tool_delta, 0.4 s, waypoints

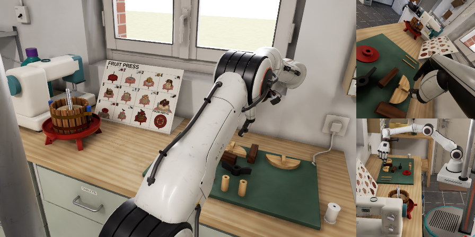R 231 474 921, -4 99 11, -90 -8 42, 16, tips 21 40 177, 21 93 178, 9 62 105, -14 57 94, -30 55 84. Base. Camera 582, 1 42 91, 100 -3 0

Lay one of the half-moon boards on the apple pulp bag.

R505495542500500500499t500500500i500500500m500500500r500500500l500500500 B500500500
